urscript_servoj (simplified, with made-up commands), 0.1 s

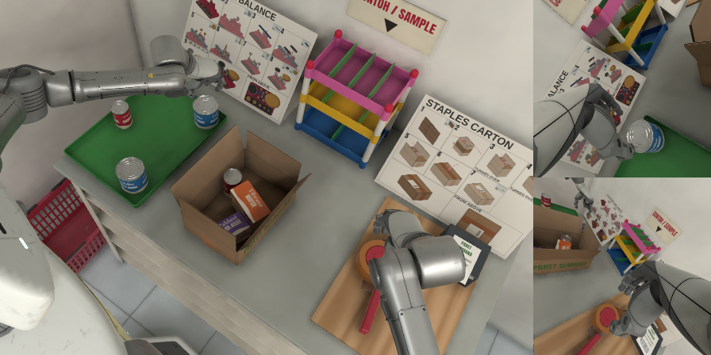R joints 31 63 -34 120 62 -62 14, 602 -278 1122, 0 0 -100, 78 63 0, 59, tips 12 13 134, 25 88 136, 7 89 136, -12 89 131. L joints 38 50 -48 82 44 -49 14, 737 374 978, 3 19 -98, -92 38 4, 39, tips 12 -13 134, 16 -89 136, 7 -47 80, -11 -43 71. Torso joints 927. Base. Camera 123 -284 2024, 42 28 -86, 64 -76 6
right: servoj([0.5343, 1.1010, -0.5878, 2.1026, 1.0788, -1.0893, 0.2465])
right: rq_move(109)
right: set_thumb([0.012, 0.013, 0.134])
right: set_index([0.025, 0.088, 0.136])
right: set_middle([0.007, 0.089, 0.136])
right: set_ring([-0.012, 0.089, 0.131])
left: servoj([0.6658, 0.8697, -0.8428, 1.4338, 0.7621, -0.8518, 0.2525])
left: rq_move(159)
left: set_thumb([0.012, -0.013, 0.134])
left: set_index([0.016, -0.089, 0.136])
left: set_middle([0.007, -0.047, 0.080])
left: set_ring([-0.011, -0.043, 0.071])
set_torso([0.927])
set_base([0.000, 0.000, 0.0000])

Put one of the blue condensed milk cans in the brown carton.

right: servoj([0.5330, 1.1022, -0.5869, 2.1045, 1.0793, -1.0889, 0.2471])
right: set_thumb([0.013, 0.013, 0.134])
right: set_index([0.025, 0.089, 0.136])
left: servoj([0.6594, 0.8391, -0.8375, 1.3750, 0.6962, -0.8321, 0.2930])
left: rq_move(158)
left: set_thumb([0.012, -0.012, 0.134])
left: set_middle([0.007, -0.048, 0.080])
left: set_ring([-0.011, -0.044, 0.072])
set_base([0.000, 0.000, 0.0001])
